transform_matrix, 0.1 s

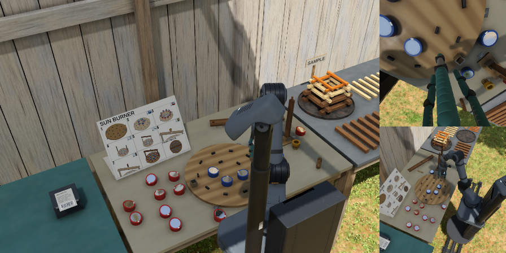R 464 -254 93, -1 1 -100, 99 -17 -1, 64. Base. Camera -670 672 1409, 71 -35 -62, -47 -88 -4
matrix: 0.166 0.986 -0.006 0.464 0.986 -0.166 0.011 -0.254 0.009 -0.008 -1.000 0.093; gripper: 0.064
base: 0.000 0.000 0.000

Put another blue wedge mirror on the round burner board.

matrix: 0.294 0.956 -0.002 0.471 0.956 -0.294 0.004 -0.306 0.003 -0.003 -1.000 0.086; gripper: 0.067
